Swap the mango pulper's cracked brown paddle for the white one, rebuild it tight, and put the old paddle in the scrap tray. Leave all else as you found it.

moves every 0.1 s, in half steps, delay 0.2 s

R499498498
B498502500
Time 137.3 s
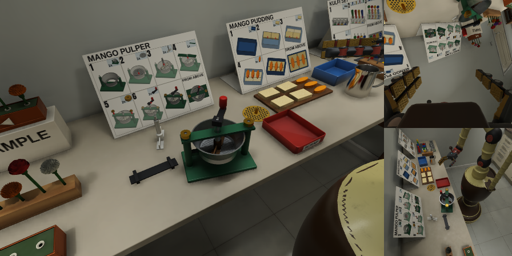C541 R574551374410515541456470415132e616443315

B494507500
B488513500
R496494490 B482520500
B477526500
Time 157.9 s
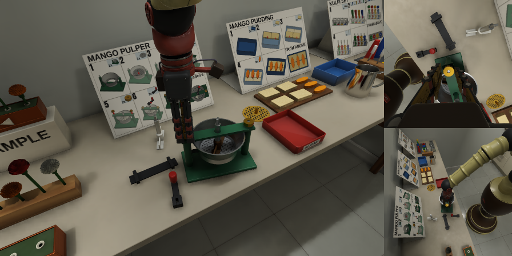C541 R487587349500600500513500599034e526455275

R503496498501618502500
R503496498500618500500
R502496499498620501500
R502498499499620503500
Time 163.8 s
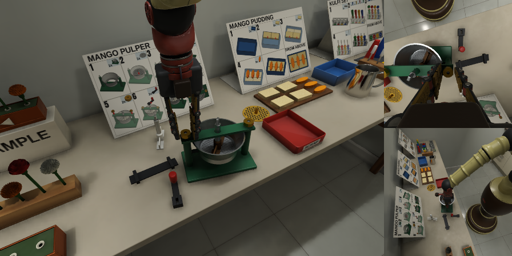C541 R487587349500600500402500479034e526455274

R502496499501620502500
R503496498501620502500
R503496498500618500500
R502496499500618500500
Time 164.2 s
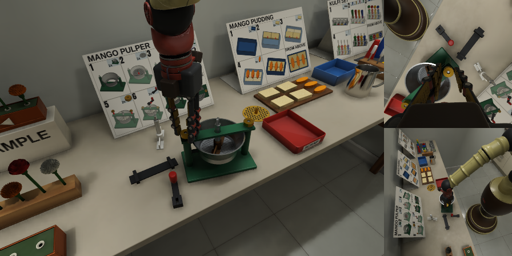C541 R487587349500600500416500554034e526455274

R502498499501620502500
R504496500501620502500
R504496500498620501500
R503496498498620501500
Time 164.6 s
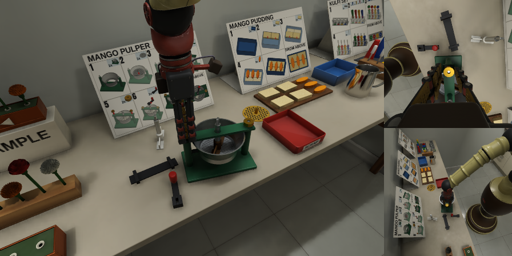C541 R487587349500600501490500600034e526455274

R502498499501618502500
R502496499501618502500
R503496498498620501500
R503496498498620501500
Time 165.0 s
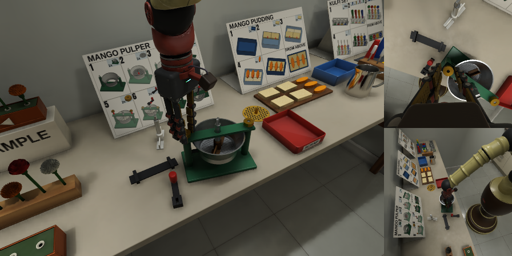C541 R487587349500600500572500570034e526455274

R502498499500618500500
R502498499500618500500
R503498498501620502500
R503496498501620502500
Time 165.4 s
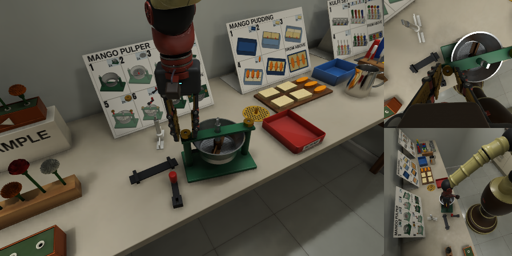C541 R487587349500600500599500488034e526455274

R503496498501618502496
R503496498500618500500
R503496498498612501488
R502496499501570502500
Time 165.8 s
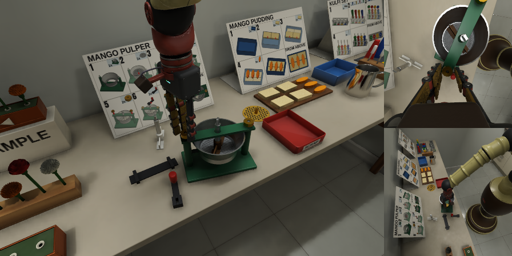C541 R487587349500600501552500415034e526455274

R502498499500524500500
Re490492518
Re490490518
Re492490517
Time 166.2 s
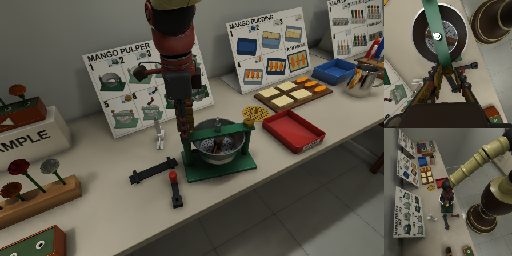C541 R487587349500600500501500400028e526455274

R504496495500492500500
R504496495500450500495
R502496496500406500500
R502496496500384500500
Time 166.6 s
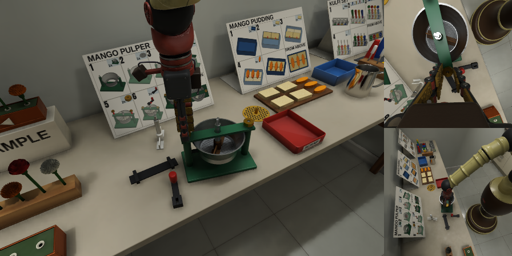C541 R487587349501600500503500400026e526455274

R502496496500378500500
R502496496499378498500
R502496496499380498500
R502496496497380499500
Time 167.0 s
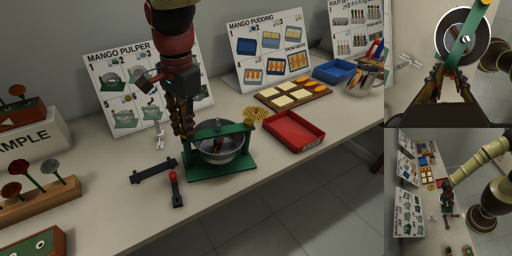C541 R487587349500600501573500432026e526455273

R502496496497378499500
R502496496499378498500
R501496494500378500500
R501496494500378500500
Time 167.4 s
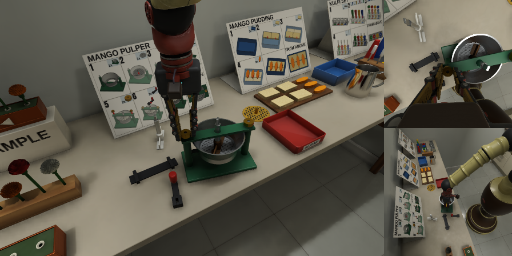C541 R487587350500600500599500514025e526455274

R503496493499380498500
R503496493499380498500
R503496493499378498500
R503496493499378498500
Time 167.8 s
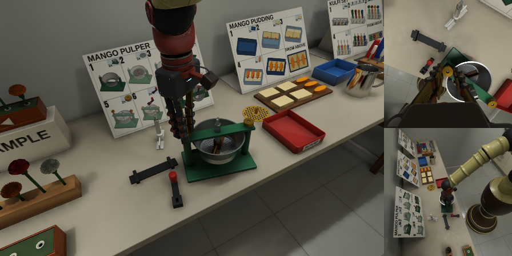C541 R487587350500600500551500586025e527455273

R503496493499378498500
R503496493500378500500
R503496493500380500500
R503496493499380498500
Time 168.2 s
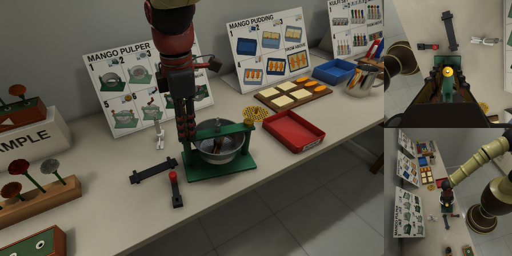C541 R487587350500600500464500593025e526455273

R503496493499378498500
R504496495499378498500
R506496494499388498514
R506496494499428498508
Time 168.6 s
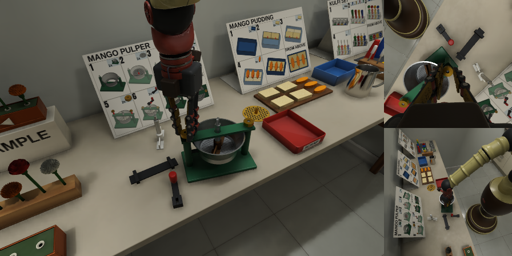C541 R487587350500600501405500530025e527455273

hold
hold
hold
R502496499
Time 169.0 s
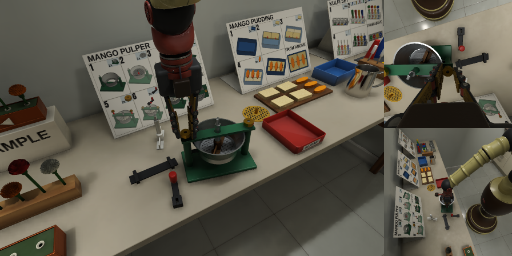C541 R487587350500600501403500477026e527455273

hold
hold
hold
hold
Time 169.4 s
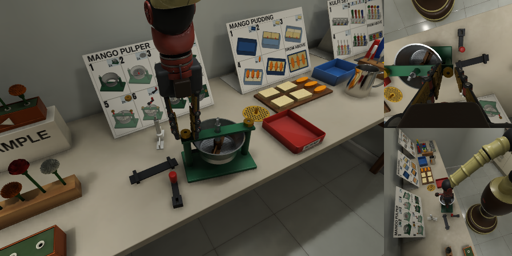C541 R487587349500600500403500477034e526455273

R503496498501548502500
R502496499501598502500
R502496499500618500500
R502496499498620501500
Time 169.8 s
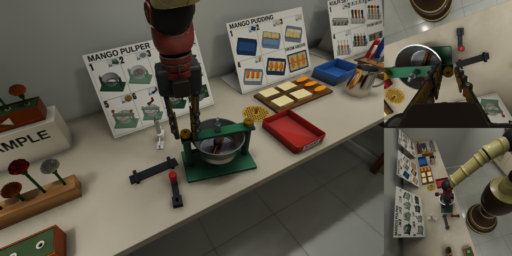C541 R487587349500600500400500491034e527455273

R503498501501620502500
R504498500500620500500
R503496498500618500500
R502496499501618502500
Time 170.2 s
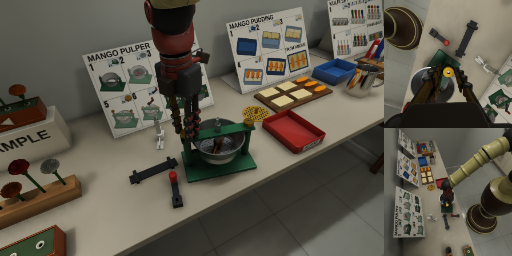C541 R487587349500600500430500572034e527455273

R503496498501620502500
R503496498498620501500
R502496499498618501500
R502496499500618500500
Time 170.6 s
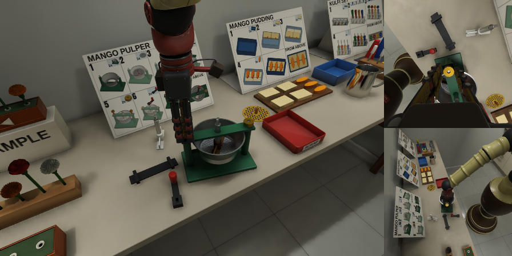C541 R487587349500600500513499599034e527455273

R503496498500620500500
R503496498501620502500
R503496498501620502500
R503496498500618500500
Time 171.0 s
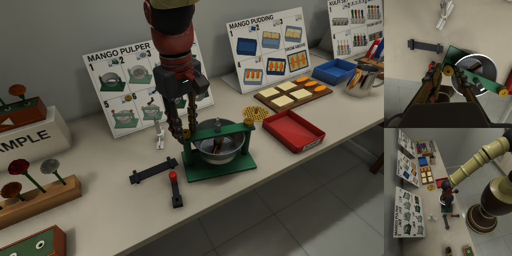C541 R487587349501600500585500552034e526455273

R502498499498618501500
R502498499501620502500
R503496498501620502500
R503496498501618502496
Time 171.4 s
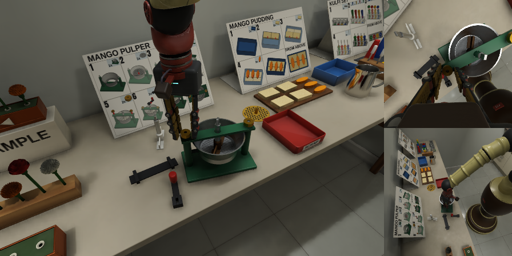C541 R487587349500600500594500466034e526456273

R502496499500618500500
R502496499498612501488
R502496499501570502500
R504498500501524502500
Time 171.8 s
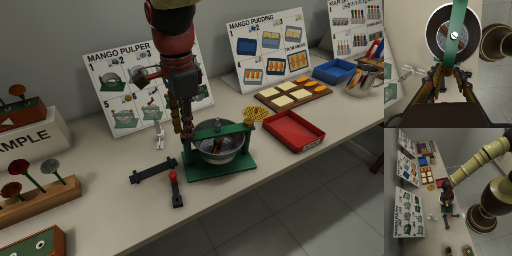C541 R487587349501600500532500405034e526456273

hold
hold
hold
R504496495499492498495
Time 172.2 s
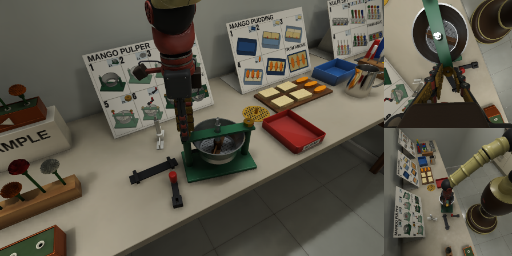C541 R487587350500600500501500400026e527455273

R504496495499450498500
R504496495500404500500
R504496495500384500500
R504496495499380498500
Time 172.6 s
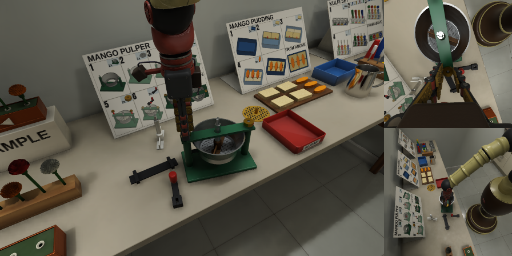C541 R487587350500600500516500401025e527455273

R504496495499378498500
R504496495499378498500
R504496495499378498500
R504496495499378498500
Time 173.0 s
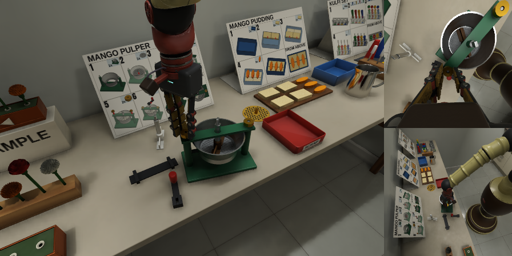C541 R487587350500600500586500449025e527455273

R504496495499378498500
R504496495501378497500
R504496495501378497500
R504496495501378497500
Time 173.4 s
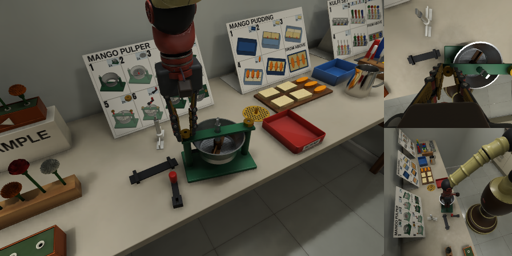C541 R487587350499600500593500536025e527455273

R504496495499378498500
R504496495499378498500
R504496495501378497500
R504496495501378497500
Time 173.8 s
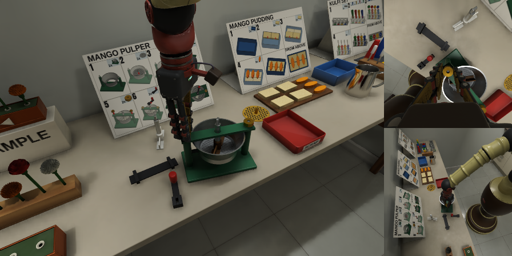C541 R487587350500600500530500595025e527455273

R504496495499378498500
R504496495500378500500
R504496495500380500500
R502496496499380498500
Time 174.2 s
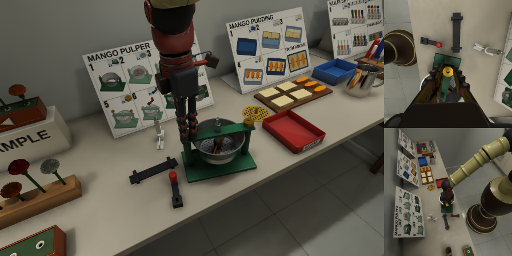C541 R487587350500600500444500583025e527455273

R502498496499378498500
R504498495499386498490
R504496495500428500500
R504494495
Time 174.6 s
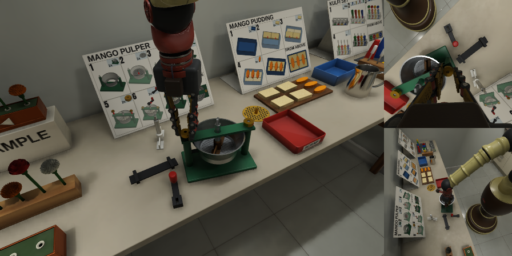C541 R487586349500600500400500508025e527456273

R504492495
R502492496
hold
hold
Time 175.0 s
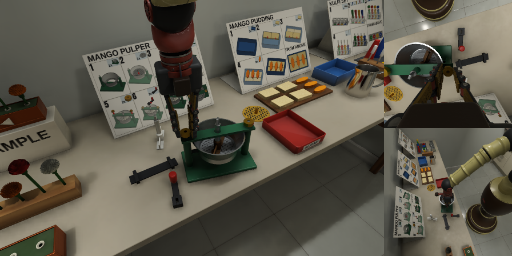C541 R487586349500600501403500477025e527455272

hold
hold
hold
R501476494
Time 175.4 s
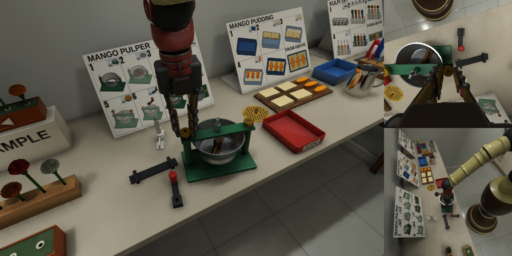C541 R487585349500600501403500477025e527455272

R497460492500506500500
R486462481500524500500
R473478475500544500500
R458492467498562501500
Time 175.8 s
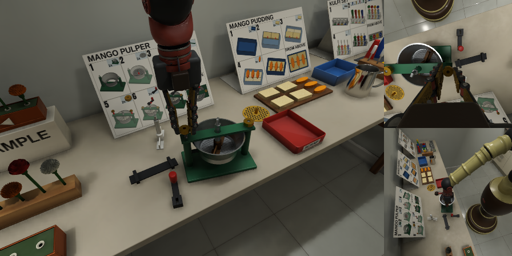C541 R486582349500600500402500479025e528453271

R449498463498576501500
R450498461498586501500
R454496463499592503500
R460496466501594502500
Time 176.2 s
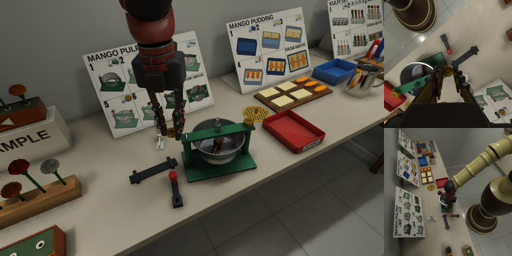C541 R478580342501600500403501523025e524452267

R464502468498596501500
R465518470498596501500
R463538471499594503500
R463556471501594502500
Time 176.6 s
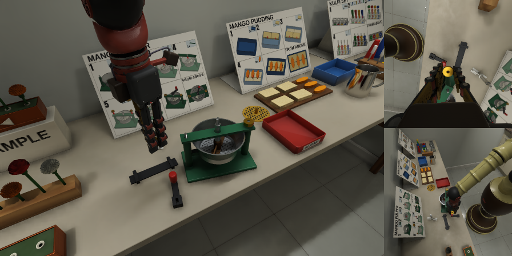C541 R468580334500600500441500581025e520452264

R465570470498594501500
R466578472499590503500
R469584472501586502500
R473578475501576502500
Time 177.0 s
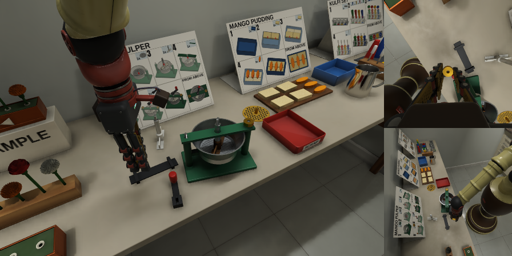C541 R460592328501600500508500600025e513457266

R476566477499564503500
R485548483499546503500
R491530489501530502500
R497512495501516502500
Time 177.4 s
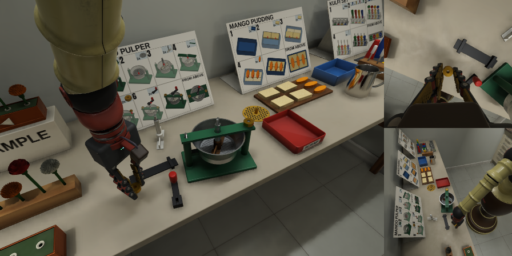C541 R453610323500600500560500580025e505466269

hold
hold
hold
hold
